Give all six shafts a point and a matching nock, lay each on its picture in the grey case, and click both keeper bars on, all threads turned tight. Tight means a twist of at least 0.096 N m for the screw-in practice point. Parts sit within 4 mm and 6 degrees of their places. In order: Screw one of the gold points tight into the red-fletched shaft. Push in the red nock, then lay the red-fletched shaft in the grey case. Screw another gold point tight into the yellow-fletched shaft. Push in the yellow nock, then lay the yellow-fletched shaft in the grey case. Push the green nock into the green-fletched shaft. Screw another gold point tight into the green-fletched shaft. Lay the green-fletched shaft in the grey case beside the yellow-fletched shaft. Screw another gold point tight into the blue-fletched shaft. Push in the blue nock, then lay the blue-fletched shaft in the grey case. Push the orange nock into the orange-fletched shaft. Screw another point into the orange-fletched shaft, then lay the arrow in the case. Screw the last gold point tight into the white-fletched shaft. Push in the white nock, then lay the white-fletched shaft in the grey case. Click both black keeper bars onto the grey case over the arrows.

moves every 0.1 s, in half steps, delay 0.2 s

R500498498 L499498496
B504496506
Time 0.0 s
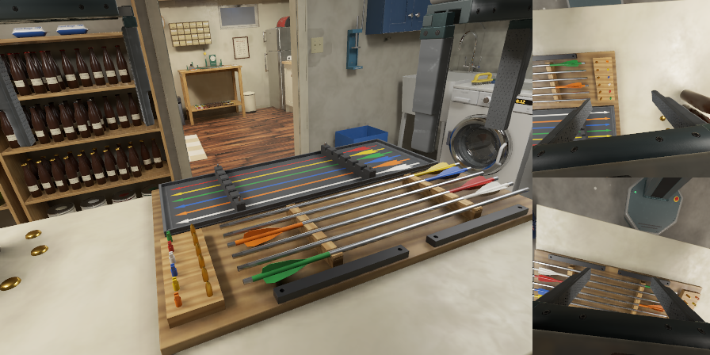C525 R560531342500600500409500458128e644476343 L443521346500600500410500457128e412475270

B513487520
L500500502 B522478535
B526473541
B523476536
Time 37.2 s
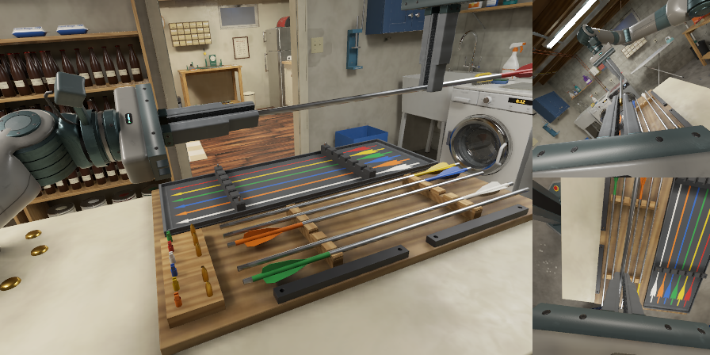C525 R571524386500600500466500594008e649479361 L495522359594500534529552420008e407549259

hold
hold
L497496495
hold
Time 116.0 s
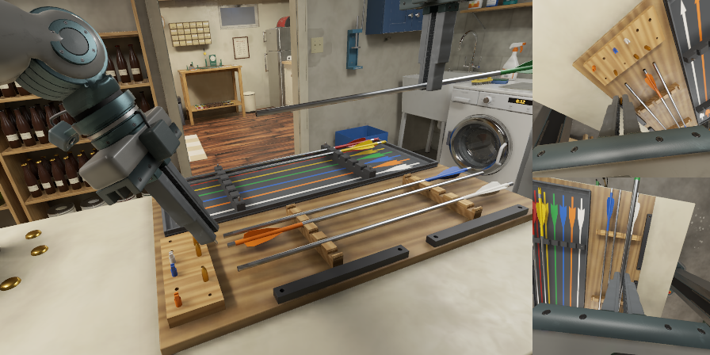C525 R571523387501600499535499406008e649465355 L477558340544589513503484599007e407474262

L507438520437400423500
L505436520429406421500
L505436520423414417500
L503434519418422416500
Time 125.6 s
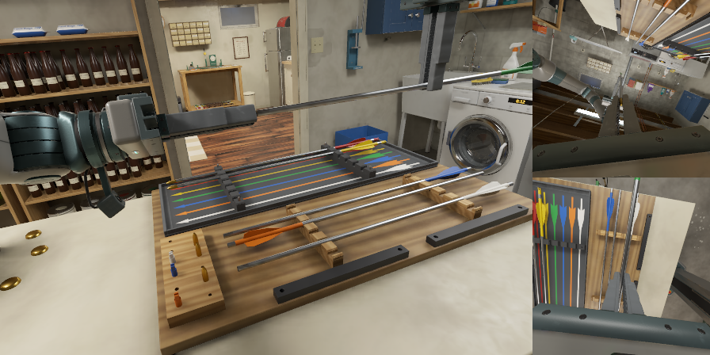C525 R571523387500600499534499406008e650465355 L495522359594500535467534588008e400495260

L501498496647500555500
L501498496647502555500
L500498498648502553500
L500498498646502552500e502572499
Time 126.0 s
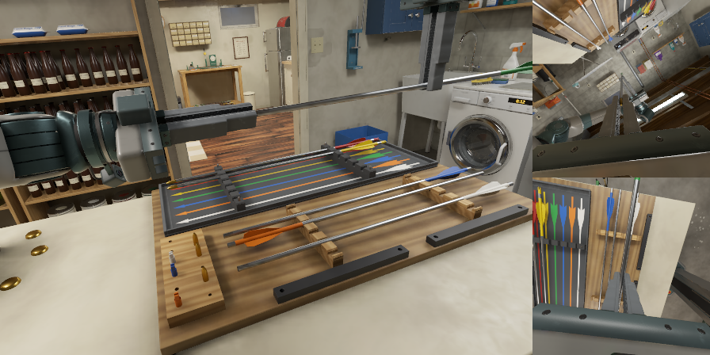C525 R571523387500600499535499406008e650465355 L495522358594501535471447580008e398506258

L501498496646502552500
L501498496646502552500
L501498496648502553500
L501498496648502553500e514576501
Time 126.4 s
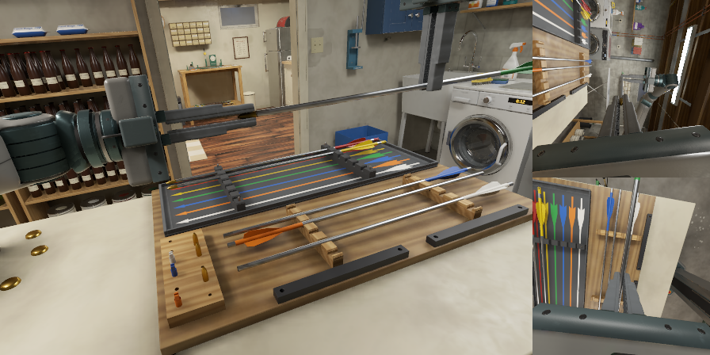C525 R571523387500600499535499406008e649465355 L495522359594501535496401511008e398518257

L501500496648500553500
L500498498646500552500
R499498498502502500500 L500498498646500552500e523570508
L500498498638502550500
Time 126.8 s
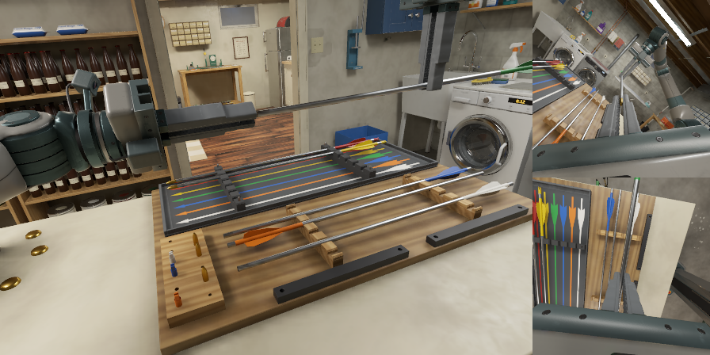C525 R571523387501600499535499406008e649465355 L495522358594500535525429434008e400530256

L500498498600500537500
L501498496555500520500
R499496496
L501498496
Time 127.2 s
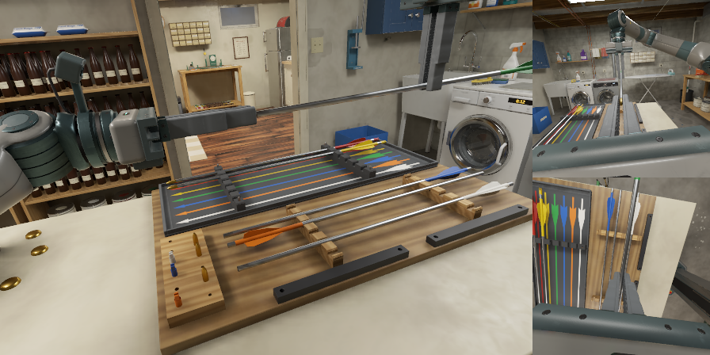C525 R571523387500600500534499406008e650465355 L495522359594500535535497406008e403541257

hold
hold
L501498496452502484510
L501498496407502467500
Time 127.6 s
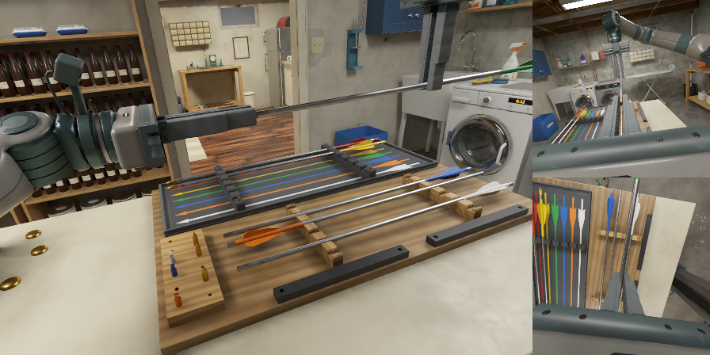C525 R571523387500600500534500406008e650465355 L495522359594500535535502406008e404542257

L501498496371500454500
L499498498358498449500e480428499
L497498497354498448500
L497498497352498447500
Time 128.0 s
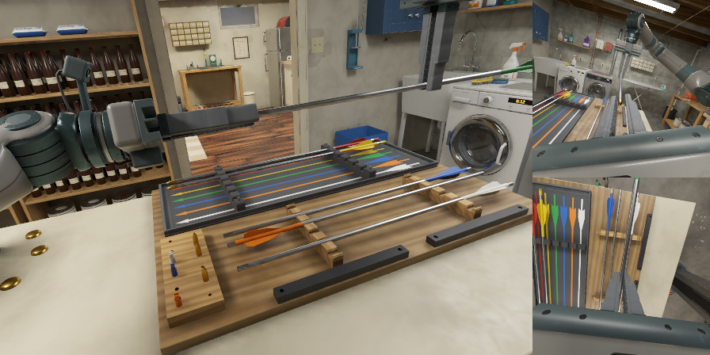C525 R571523387500600500534500406008e649465355 L495522358594500534529450418018e402537257

L499498498354500448500
L499498498354500448500
L499498498354500448500e495428505
L499498498352498447500
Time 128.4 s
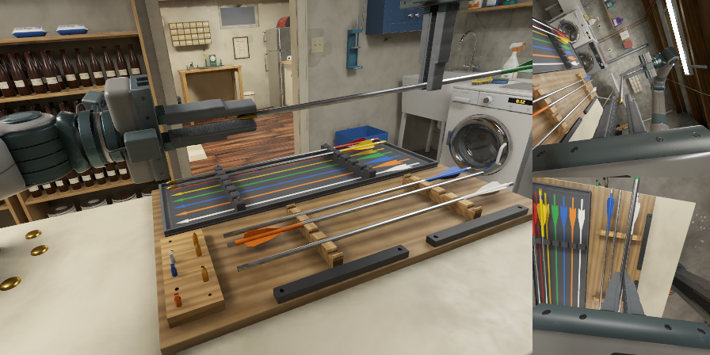C525 R571523387500600500534500406008e649465355 L495522358594500534505401486018e399525257

L499498496352498447500
Re496500501 L499498496354500448500e503424511
L499498498354500448500
L499498498354500448500
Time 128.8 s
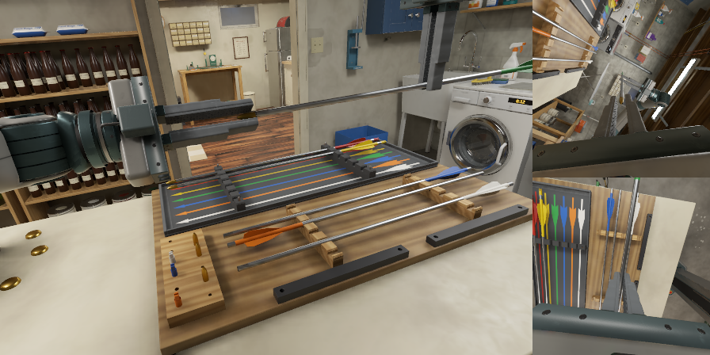C525 R571523387500600500534500406008e650465355 L495522358594500534476427564018e398513257

L499498498354500448500
L499498496354500448500
L499498496354500448500e521428522
L499498496352500447500
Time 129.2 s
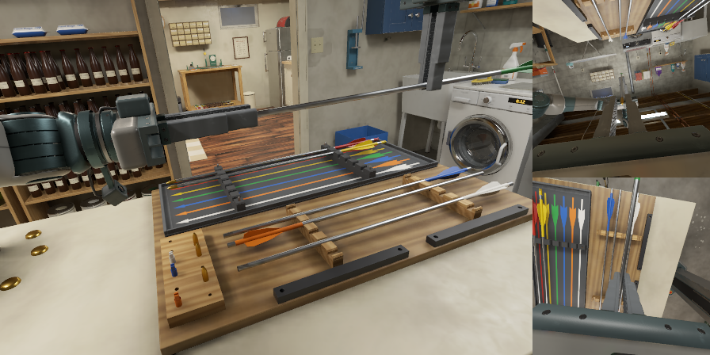C525 R571523387500600500534500406008e650465355 L495522359594500534466508594018e399501259

L499498498352500447500
L500498498354500448500e533430527
L500498498354500448500
L500498498354500448500
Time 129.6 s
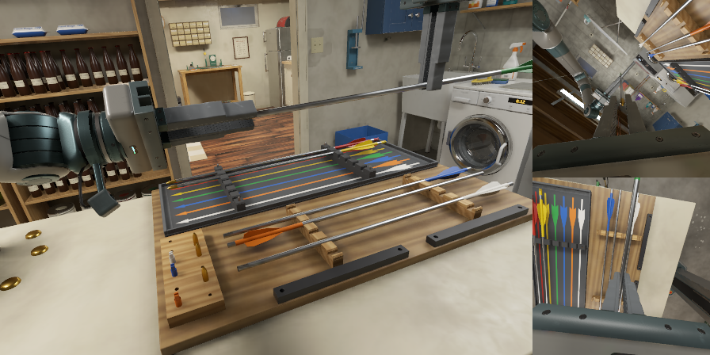C525 R571523387500600500534500406008e649465355 L495522358594500534481583552018e402489262

L499498498354498448500e538440528
L499498498370498452500
L499498496447500481500
L499498496538500513482
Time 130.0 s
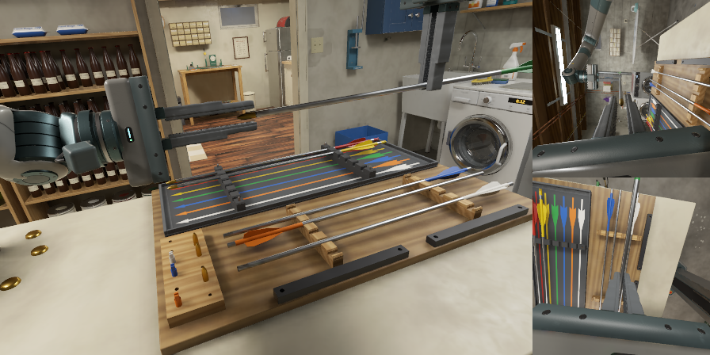C525 R571523387500600500534500406008e649465355 L495522359594501534510596472018e408478265

L499498496606502538500
L499498496637500548500e459580475
L499498498644500552500
L499498498646500552500
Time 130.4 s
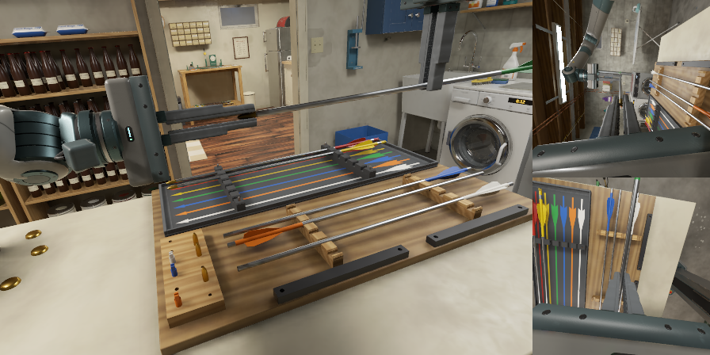C525 R571523387500600500534499406008e650465355 L495522358594500534504599489008e408478265

L499496498647500555500
L500498498647500555500
L501498496647500555500
R499498498500500498500 L501498496648500553500e486568488
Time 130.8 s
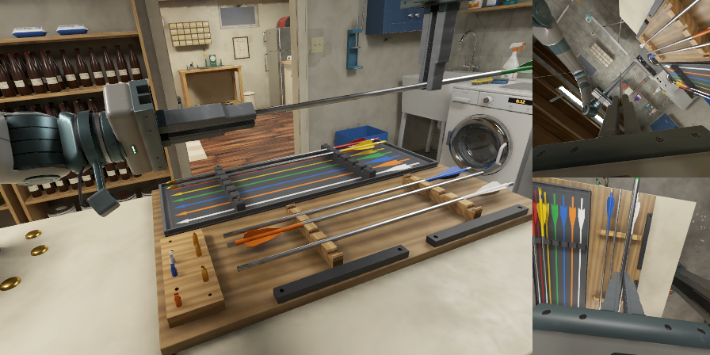C525 R571523387500600499534500406008e650465355 L495522358594500534476571566008e402492261

R499498498 L499498496648500553500
L499498496648500553500
L500498498645500554500
L501498496646500552500
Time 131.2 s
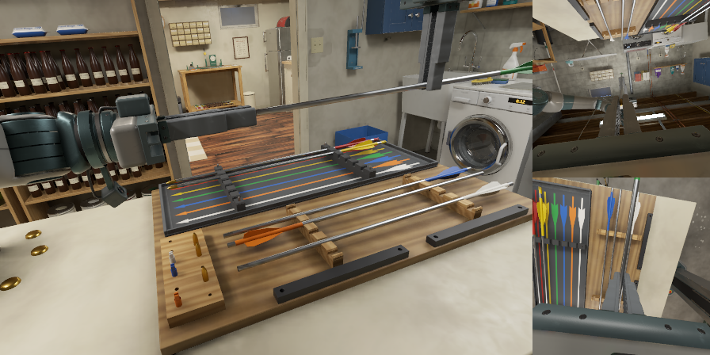C525 R571523387500600499535499406008e650465355 L495522358594500534466489593008e399503258

L501498496646502552500
L501498496648502553500
L499498496647502555500
L501498496648502553500e512572503
